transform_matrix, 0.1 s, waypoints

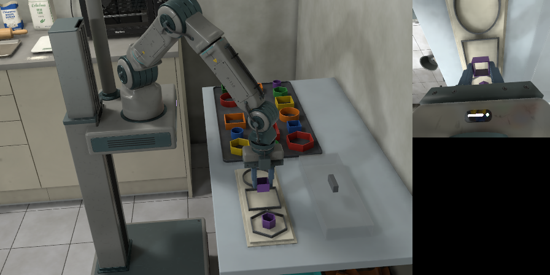R 426 -385 77, -1 0 -100, 100 0 -1, 35. Base. Camera 255 -1524 949, 1 85 -52, 100 -5 -6
matrix: -0.002 1.000 -0.006 0.426 1.000 0.002 -0.003 -0.385 -0.003 -0.006 -1.000 0.077; gripper: 0.035
base: 0.000 0.000 0.000

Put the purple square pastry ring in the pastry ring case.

matrix: -0.007 1.000 -0.004 0.426 1.000 0.007 -0.007 -0.385 -0.007 -0.004 -1.000 0.069; gripper: 0.033
